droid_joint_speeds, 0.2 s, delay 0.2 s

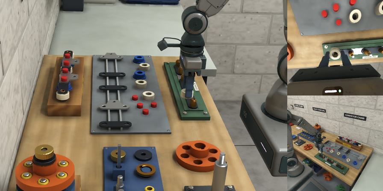R joints 21 6 14 138 -3 36 -5, 373 -42 67, 0 0 -100, 0 -100 0, 36. Torso joints 516. Base. Camera 643 1259 698, -9 -89 -44, -100 8 5

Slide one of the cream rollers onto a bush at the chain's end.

[0.01, -0.04, 0.00, 0.07, 0.01, -0.03, -0.02, 0.76, 0.000, 0.000, 0.000, 0.00]
